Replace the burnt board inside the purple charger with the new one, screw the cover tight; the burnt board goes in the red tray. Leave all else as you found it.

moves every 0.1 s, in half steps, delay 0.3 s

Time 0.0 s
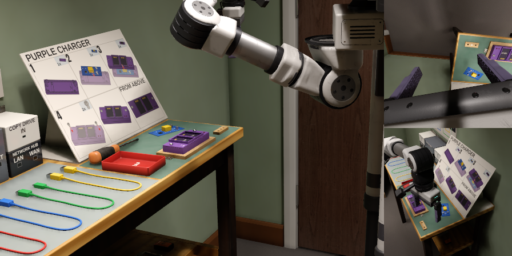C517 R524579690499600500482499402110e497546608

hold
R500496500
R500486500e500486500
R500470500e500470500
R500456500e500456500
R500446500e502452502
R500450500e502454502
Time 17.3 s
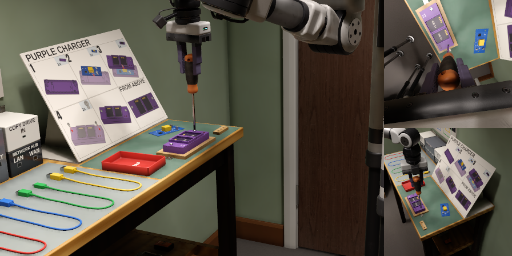C517 R494584650500600501425500566033e514526562

R499492504500598502500e480542502
R497500505500618502500e474554505
R499500504500620500500
R501500504500622500500
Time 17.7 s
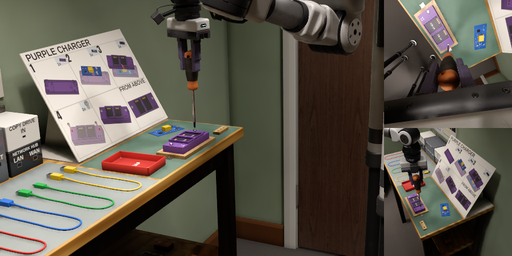C517 R494581650501600500447500585033e512529562

R501500504500618500500e491514506
R501502504500602500500e496502503
R503504504500580500500
R502512502500546500500
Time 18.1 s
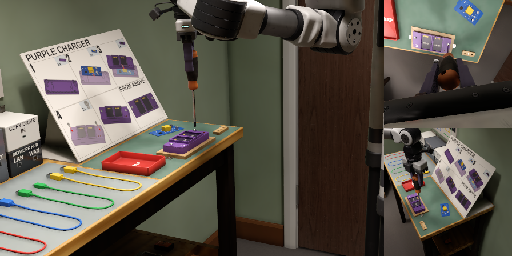C517 R493581651501600500530499595033e508537564

R500520500500510500500
R498516498500458500500
R499506496500412500500
R499504496500388498500
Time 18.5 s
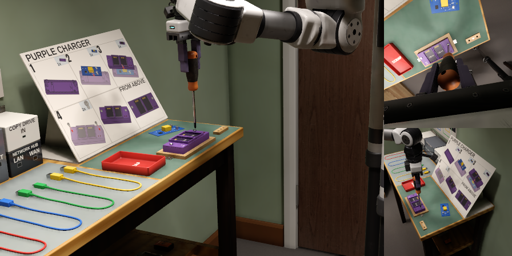C517 R494583652501600500570500571033e507539564

R499502496500384498500
R501500496500384498500e515472493
R501500496500384498500e513480494
R501502496500384498500
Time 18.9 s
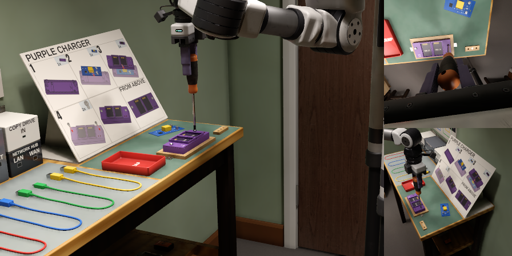C517 R493584651501600500518499598033e511532563

R502504498500392500500
R502506498500430500500
hold
R500506500500496500500
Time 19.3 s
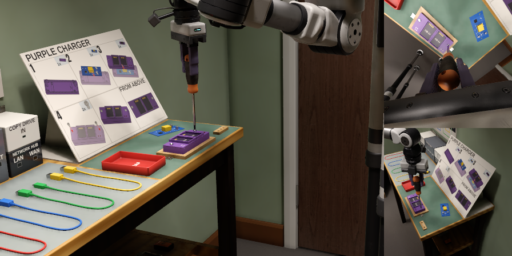C517 R494584650501600501440500580033e514525562

hold
hold
R498492500500508500500
R498482500500524500500e494510501
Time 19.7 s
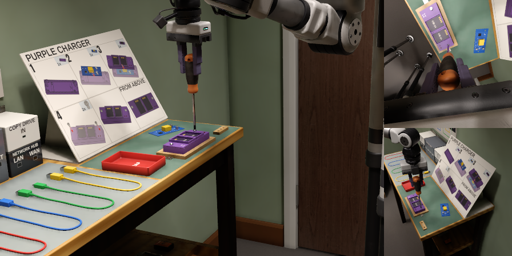C517 R494584650500600501424500565033e515523562

R498484502500562500500
R499492504500600502500
R497500505500620502500
R499500504500624500500
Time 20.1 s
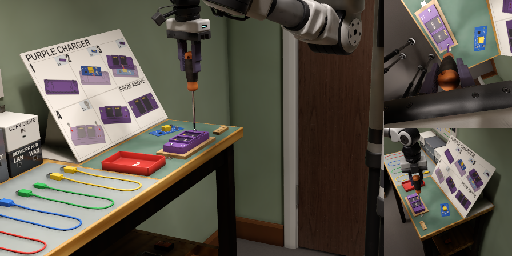C517 R494581650501600501439500579033e514526562

R501500506500624500500e475552509
R501500506500624502500e485526509
R501500504500624502500e493510505
R505500503500624502500e496504503
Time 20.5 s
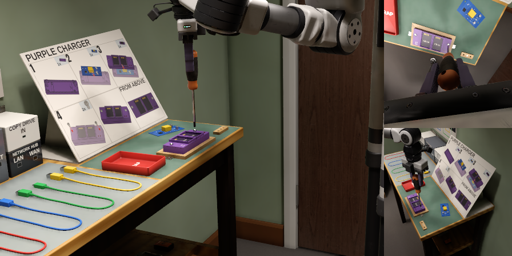C517 R493581651501600500521499598033e509536563

R505500503500624500500e498500500
R505500503500624500500e498498502
R504498501500624500500e500494502
R506500501500624500500e496510501
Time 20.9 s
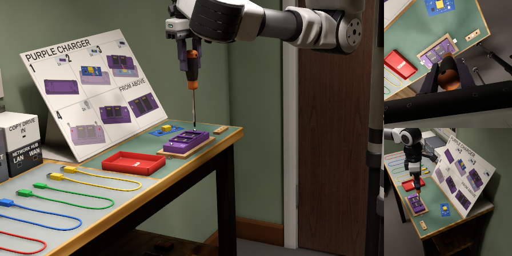C517 R494581652500600500589500545033e508537564

R504500499500624502500e503496495
R504500499500624500500e501502496
R503498495500624500500e507490495
R503500495500626500500
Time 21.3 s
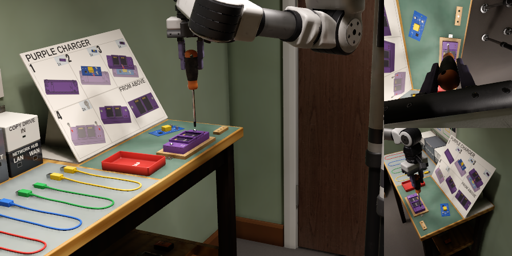C517 R495581652500600500591500459033e508537564

R503500495500624502500e505500493
R504500497500624502500e503504493
R501498496500624502500e509490492
R499500494500622500500e505502493
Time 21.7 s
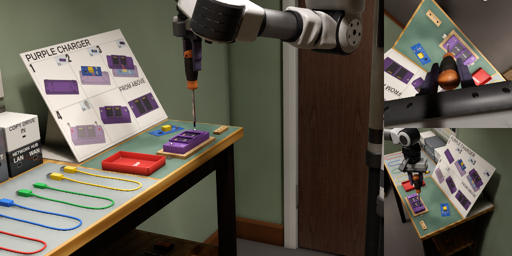C517 R496581652499600500526500403033e508538563

R497502494500604500500
R497504496500580500500
R500512500500546500500
R500518500498510500500
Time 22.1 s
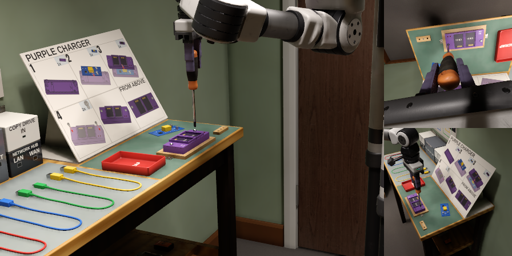C517 R495581650499600501440500420033e509539562

R500514502500456500500
R503506504500408500500
R501506504500382500500
R501506504500376498500
